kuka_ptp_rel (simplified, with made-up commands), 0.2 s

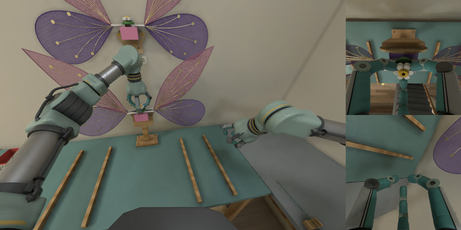R joints 97 64 -88 131 94 -91 98, 496 -266 217, 56 9 -82, 83 -4 56, 23, tips 0 -19 146, 17 10 146, -16 9 146. L joints 96 18 -69 56 140 -147 -133, 623 167 283, 1 0 -100, 64 -77 0, 29, tips 0 23 132, 20 -11 131, -19 -11 132. Torso joints 324. Base. Head 0 34. Camera 114 -2 596, 82 0 -57, 0 -100 0

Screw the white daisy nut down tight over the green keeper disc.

R: GRIP(23.2)
L: PTP_REL {A1 0.36, A2 0.14, A3 -0.99, A4 0.08, A5 -0.34, A6 1.30, A7 3.15}
L: GRIP(27.5)
L: SET_thumb({thumb_x 0.0, thumb_y 3.1, thumb_z 1.5})
L: SET_index({index_x 3.6, index_y -3.0, index_z 2.1})
L: SET_middle({middle_x -4.1, middle_y -3.1, middle_z 1.7})
